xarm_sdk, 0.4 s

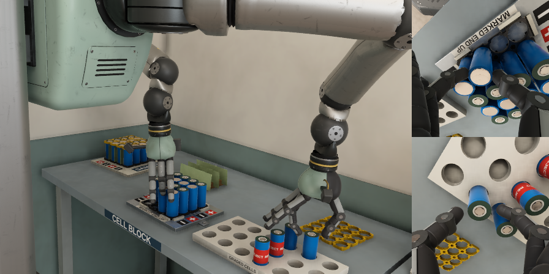R 458 -323 85, -3 3 -100, -64 76 4, 42, tips 0 -31 145, 23 102 129, 0 29 147, -23 100 132. L 381 83 88, 6 -7 -100, 71 71 -1, 28, tips 0 24 145, 23 -85 142, 0 -22 147, -23 -78 145. Base. Camera -371 -715 511, 73 64 -25, 67 -74 5
right.set_servo_cartesian([458.0, -323.4, 84.5, 177.6, 0.0, -139.9])
right.set_gripper_position(284)
right.move_thumb(0.0, -31.3, 144.5)
right.move_index(23.0, 102.3, 129.1)
right.move_middle(0.0, 28.6, 146.6)
right.move_ring(-23.0, 100.0, 131.6)
left.set_servo_cartesian([380.7, 82.7, 88.1, -179.6, 4.9, 135.0])
left.set_gripper_position(189)
left.move_thumb(0.0, 23.8, 144.9)
left.move_index(23.0, -85.2, 142.5)
left.move_middle(0.0, -21.9, 146.7)
left.move_ring(-23.0, -77.6, 145.1)
base.move(0.0, 0.0, 0.0)

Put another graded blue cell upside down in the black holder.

right.set_servo_cartesian([458.0, -323.2, 79.4, 177.6, 0.0, -139.9])
right.set_gripper_position(198)
right.move_thumb(0.0, -26.1, 144.5)
right.move_index(23.0, 102.4, 129.6)
right.move_middle(0.0, 20.9, 146.6)
right.move_ring(-23.0, 102.5, 129.1)
left.set_servo_cartesian([380.0, 82.2, 96.0, -179.6, 4.9, 135.0])
left.set_gripper_position(212)
left.move_thumb(0.0, 25.5, 144.8)
left.move_index(23.0, -86.2, 141.5)
left.move_middle(0.0, -23.7, 147.0)
left.move_ring(-23.0, -79.6, 144.1)
base.move(0.1, 0.0, 0.0)
